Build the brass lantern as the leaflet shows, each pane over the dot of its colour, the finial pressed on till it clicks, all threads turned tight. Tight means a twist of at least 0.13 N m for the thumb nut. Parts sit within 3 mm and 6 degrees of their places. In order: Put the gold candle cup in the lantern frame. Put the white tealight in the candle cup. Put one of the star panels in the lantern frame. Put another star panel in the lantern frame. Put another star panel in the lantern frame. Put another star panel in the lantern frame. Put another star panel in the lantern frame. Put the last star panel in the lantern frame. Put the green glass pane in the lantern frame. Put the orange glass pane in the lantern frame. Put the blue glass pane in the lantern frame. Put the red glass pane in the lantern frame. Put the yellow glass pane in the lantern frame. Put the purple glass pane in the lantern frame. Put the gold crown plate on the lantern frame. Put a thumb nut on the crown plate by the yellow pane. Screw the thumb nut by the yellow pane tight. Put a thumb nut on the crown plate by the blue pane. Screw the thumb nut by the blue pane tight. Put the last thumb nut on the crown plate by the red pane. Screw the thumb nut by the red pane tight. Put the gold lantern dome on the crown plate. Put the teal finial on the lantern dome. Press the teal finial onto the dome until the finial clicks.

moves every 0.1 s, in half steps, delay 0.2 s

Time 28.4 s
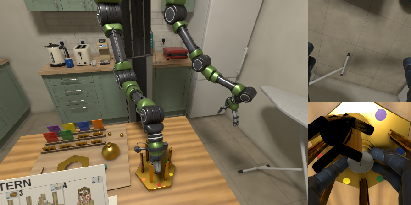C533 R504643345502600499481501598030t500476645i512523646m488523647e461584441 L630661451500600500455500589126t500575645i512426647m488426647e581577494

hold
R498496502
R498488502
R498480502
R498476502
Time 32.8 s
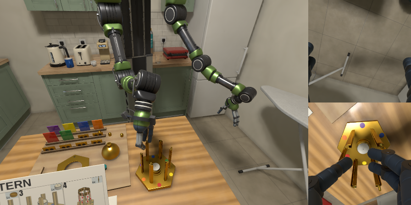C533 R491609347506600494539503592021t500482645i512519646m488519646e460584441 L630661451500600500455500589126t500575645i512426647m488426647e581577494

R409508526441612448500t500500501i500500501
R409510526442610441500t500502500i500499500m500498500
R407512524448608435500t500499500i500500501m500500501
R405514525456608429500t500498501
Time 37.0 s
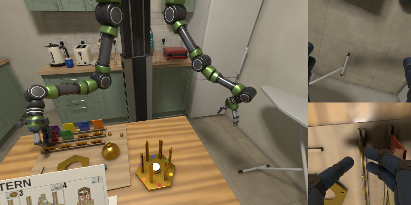C533 R372638370501600494478506597017t500483646i512516647m488516647e416595461 L630660451500600500455500589126t500575645i512426647m488426647e581577494

R502534500t500506500m500494500
R500518502t500506500i500495500m500494500
Rt500506500i500494500m500494500
Rt500506500i500494500m500494500
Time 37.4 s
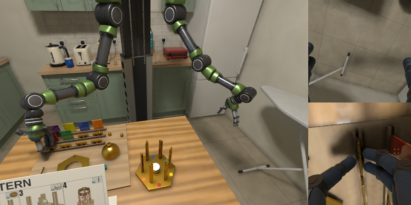C533 R372644370498600509479491597007t500488646i512512647m488511647e415593456 L630660451500600500455500589126t500575645i512426647m488426647e581577494

Rt500506500i500494500m500494500
Rt500504498i500497498m500497498
Rt500509495i500493496m500492496
Rt500515491i500489494m500488493
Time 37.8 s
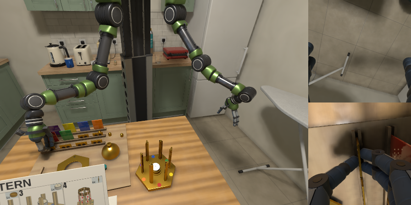C533 R372644370498600508479491597000t500491647i512508648m488508648e415593456 L630660451500600500455500589126t500575645i512426647m488426647e581577494

Rt500515491i500488494m500487493
Rt500515492m500487494
Ri500488495
hold
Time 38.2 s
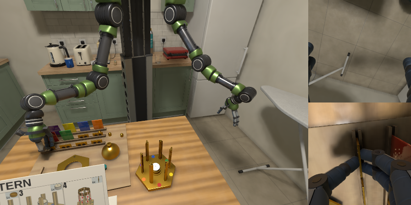C533 R372644370498600509479491597000t500493645i512507646m488507646e415593456 L630660451500600500455500589126t500575645i512426647m488426647e581577494

hold
R504466502500494500500
R512434502498484500500
R536408499490452506500
R562406500482420514500
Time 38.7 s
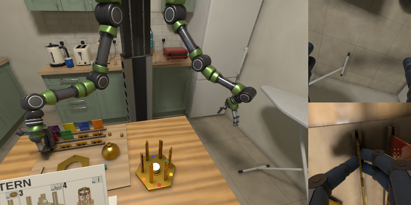C533 R372642370498600509478491597000t500493645i512507646m488507646e415593456 L630660451500600500455500589126t500575645i512426647m488426647e581577494

R580420502469396527500
R588436502457388539500
R588448502449388547500
R588458502447390555500
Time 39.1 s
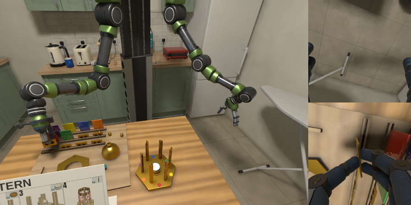C533 R381628369488599495441497581000t500493645i512507646m488507646e420596461 L630660451500600500455500589126t500575645i512426647m488426647e581577494

R588462502452390561500
R588466500458392567500
R590468498468392571500
R592470496478392575500
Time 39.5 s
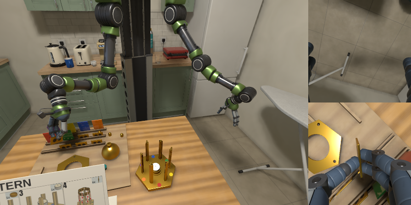C533 R395621369474586456407489534000t500493645i512507646m488507646e429600474 L630660451500600500455500589126t500575645i512426647m488426647e581577494

R596470495488392578500
R598470495494392582500
R598472495500392584500
R598472495504394584500
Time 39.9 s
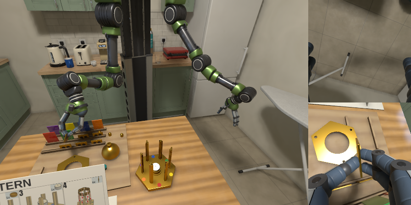C533 R409616367476568431414452482000t500493645i512507646m488507646e433601479 L630660451500600500455500589126t500575645i512426647m488426647e581577494

R598474493508396586500
R598474493508396586500
R598476491506396586500
R598476493504396586500
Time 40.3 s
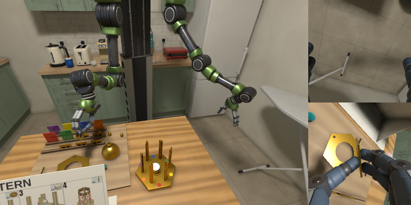C533 R423612366487561422459425448000t500493645i512507646m488507646e435601478 L630660451500600500455500589126t500575645i512426647m488426647e581577494

R598478493502398586500
R598478493500398588500
R596480491500396588500
R596480491502396586500
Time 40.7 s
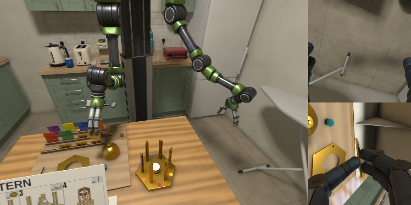C533 R439609365504561421529424442000t500493645i512507646m488507646e438601475 L630660451500600500455500589126t500575645i512426647m488426647e581577494

R596482491504394584500
R596482491508394584500t500514494i500487494m500487494
R596484491514392580500
R594484490520392577500
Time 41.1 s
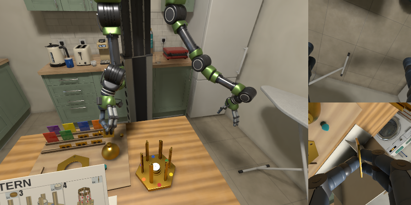C533 R457606363519568429588457482000t500493645i512507646m488507646e442600473 L630660451500600500455500589126t500575645i512426647m488426647e581577494

R592486490530392573500
R588486488536390569500
R586488488544390563500
R586488486550388557500
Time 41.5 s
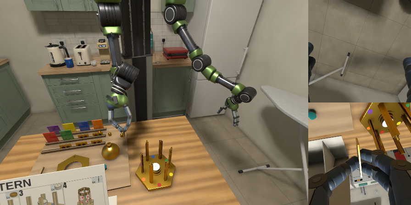C533 R473604362523584451593496536000t500493645i512507646m488507646e449597464 L630660451500600500455500589126t500575645i512426647m488426647e581577494

R586492488551386549500
R588494488549382543500
R590500490539376533500
R588508490529376523500
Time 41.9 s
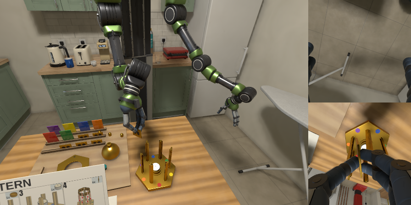C533 R487603360513598488555503584000t500493645i512507646m488507646e458590448 L630661451500600500455500589126t500575645i512426647m488426647e581577494

R574524494516396512500
R552536497506424504500
R528534499502458500500
R512522502500480498500
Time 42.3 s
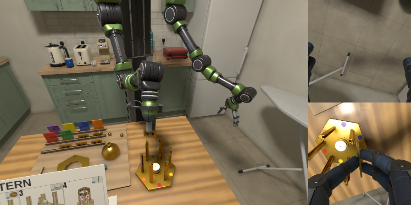C533 R499604359500600508500492600000t500493645i512507646m488507646e462584442 L630661451500600500455500589126t500575645i512426647m488426647e581577494

hold
hold
hold
hold
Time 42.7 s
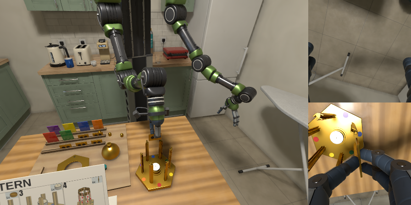C533 R503609359499600509481491598000t500493645i512507646m488507646e463585442 L630661451500600500455500589126t500575645i512426647m488426647e581577494

hold
hold
R494498500
hold
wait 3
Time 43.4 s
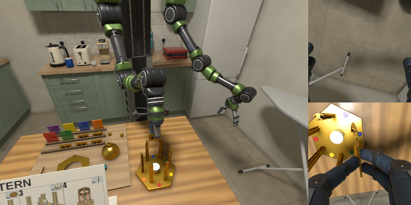C533 R503609359499600509482491598000t500493645i512507646m488507646e462585442 L630661451500600500455500589126t500575645i512426647m488426647e581577494

R496502500502498502500
R494504500
R494508500504498502500
R494510500
R496512502
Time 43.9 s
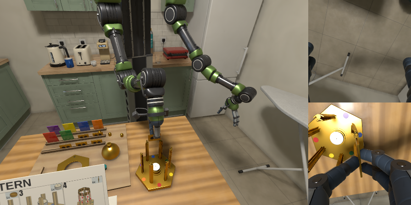C533 R502609358498600509481491598000t500493645i512507646m488507646e462585442 L630661451500600500455500589126t500575645i512426647m488426647e581577494

R498512502
R498510502
hold
hold
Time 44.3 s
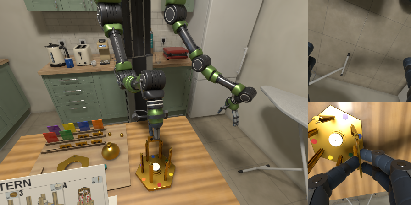C533 R502612358498599511481489598000t500493645i512507646m488507646e462585442 L630661451500600500455500589126t500575645i512426647m488426647e581577494

hold
hold
R498524502
R498550502
R498580502
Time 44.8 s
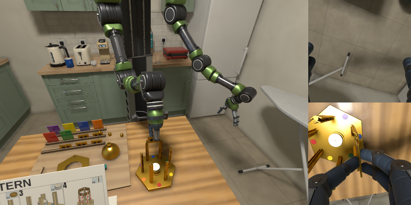C533 R502612358498599510481489598000t500493645i512507646m488507646e462585442 L630661451500600500455500589126t500575645i512426647m488426647e581577494

R498592502
R496600502
R498600502
R498594504
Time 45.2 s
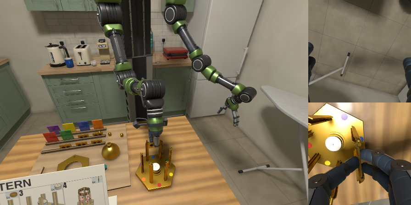C533 R502624358498599511481489597000t500493645i512507646m488507646e461587445 L630661451500600500455500589126t500575645i512426647m488426647e581577494

R498582504498500498500
R498554504
R498528502
hold
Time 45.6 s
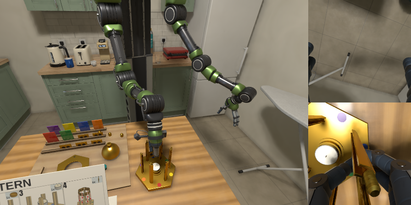C533 R502639359498599511481489597000t500493645i512507646m488507646e459588447 L630661451500600500455500589126t500575645i512426647m488426647e581577494

hold
hold
hold
Rt500507497i500493497m500493497
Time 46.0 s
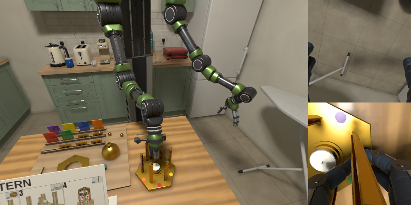C533 R502641359498599510481490598000t500493645i512507646m488507646e459589447 L630661451500600500455500589126t500575645i512426647m488426647e581577494

Rt500499500i500499500m500499500
Rt500499500i500502500m500502500
Rt500498500i500503500m500503500
Rt500497500i500504500m500504500
Rt500493500i500506500m500506500
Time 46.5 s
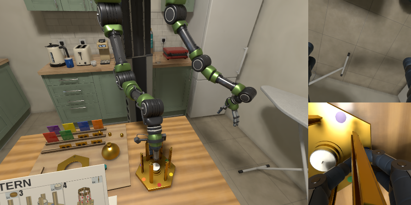C533 R502641359498599510481490598002t500490645i512509647m488509647e459589447 L630661451500600500455500589126t500575645i512426647m488426647e581577494

hold
hold
hold
hold
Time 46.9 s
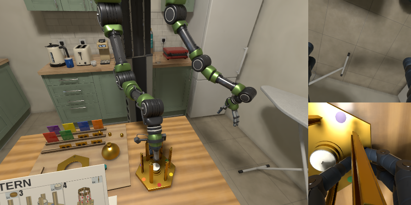C533 R502641359498599510481490598014t500484646i512515647m488515647e459589447 L630661451500600500455500589126t500575645i512426647m488426647e581577494

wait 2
R498468502
R498434502
R498402500
R498386502
R496378502500502500500
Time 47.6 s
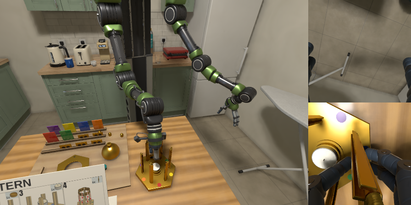C533 R502636358499600510481490598015t500483646i512515647m488515647e460588447 L630661451500600500455500589126t500575645i512426647m488426647e581577494

R492378504500512500500i500501500m500501500
R472394511496546498500
R450416519490582494500
R435444526478608487500
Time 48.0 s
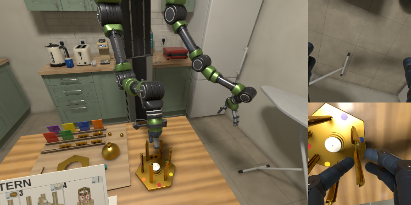C533 R501617359499600509484491598015t500483646i512516647m488516647e461586444 L630661451500600500455500589126t500575645i512426647m488426647e581577494

R429466530465620477500
R429484532455618465500
R431494532447616455500
R431502532443610445500
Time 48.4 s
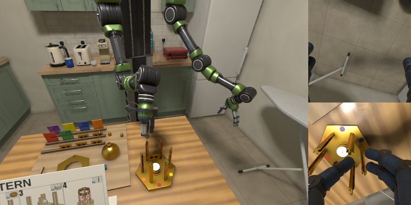C533 R492608362509599495538501592016t500483646i512516647m488516647e457592452 L630661451500600500455500589126t500575645i512426647m488426647e581577494

R433504530444608439500
R433508530450606433500
R431508530460606427500
R429512530472606421500
